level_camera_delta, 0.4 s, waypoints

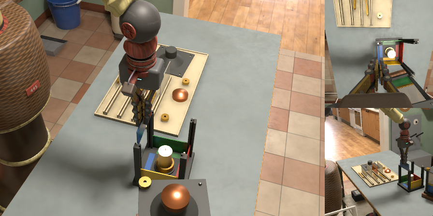R -34 667 605, 1 100 -1, 97 -1 -25, 2. Base. Camera 881, 2 72 69, 100 -2 0

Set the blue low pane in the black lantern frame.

R500578499500500500498 B500500500
